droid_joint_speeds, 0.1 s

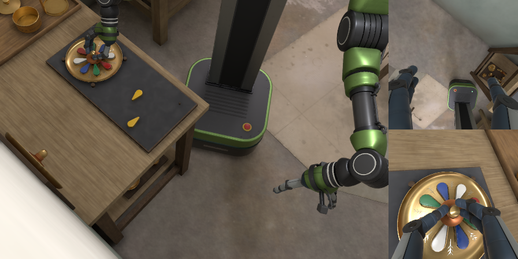R joints 78 -7 72 44 -70 15, 268 -564 68, 34 -49 -80, -58 -78 23, 15, tips 0 -17 145, 12 12 145, -12 18 147. L joints 7 39 52 41 -91 81, 712 219 292, 9 0 -100, 0 -100 0, 126, tips 0 75 145, 12 -74 147, -12 -74 147. Torso joints 829. Base. Camera 1035 -88 1264, -42 -2 -91, -21 98 7

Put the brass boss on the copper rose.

[0.00, 0.00, 0.00, 0.00, 0.00, 0.00, 0.87, 0.000, -0.020, 0.000, 0.000, 0.011, -0.001, 0.000, 0.022, 0.000, 0.00, 0.00, 0.00, 0.00, 0.00, 0.00, 0.00, 0.000, 0.000, 0.000, 0.000, 0.000, 0.000, 0.000, 0.000, 0.000, 0.000, 0.000, 0.000, 0.00]
